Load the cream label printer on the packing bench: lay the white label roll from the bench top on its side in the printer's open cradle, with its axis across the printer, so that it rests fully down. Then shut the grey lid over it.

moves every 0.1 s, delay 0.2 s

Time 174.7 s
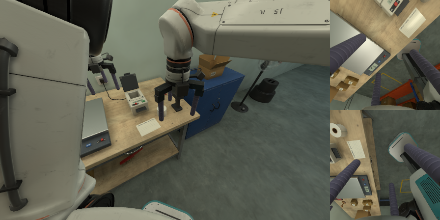C545 R509579321500600499596500471116e592515269 L425587371500600500599500486116e471501286

L543530511500490500500e498502505
L542528511501490500500e492500506
L542528511501490499500e495503510
L543528511501490499500e497507514
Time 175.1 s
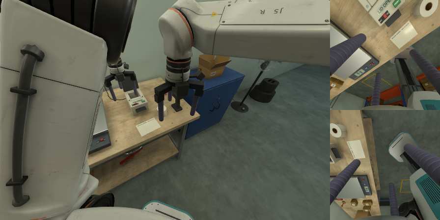C545 R509578321500600499596500471116e592515269 L444601376499600499600501502116e476504288

L543529512500490500500e497508516
L543529512500490500500e499511518
L543529512501490499500e503514519
L543529511501489499500e504516520
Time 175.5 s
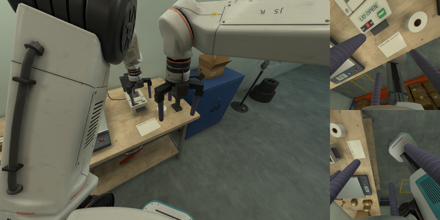C545 R509578321500600500596500471116e592515269 L463614382499600499598501517116e475506293

L543528511501489500500e505518521
L542528511501490500500e507521522
L542529511501490500500e510525522
L539526510501491499500e509525521
